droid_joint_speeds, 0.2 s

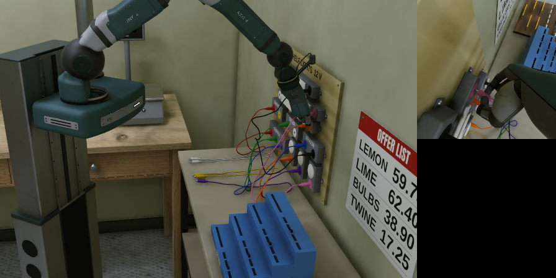R joints -34 45 88 25 107, 592 397 318, 6 74 -67, 45 -62 -64, 0, tips 19 36 106, 19 56 107, 6 45 62. Torso joints 901. Base. Camera 879 -1002 854, -37 83 -41, 91 41 2

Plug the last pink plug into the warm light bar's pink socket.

[0.01, 0.02, -0.06, 0.04, -0.01, 1.00, 0.000, 0.000, 0.000, 0.000, 0.000, 0.000, 0.000, 0.000, 0.000, 0.000, 0.000, 0.000, 0.00]
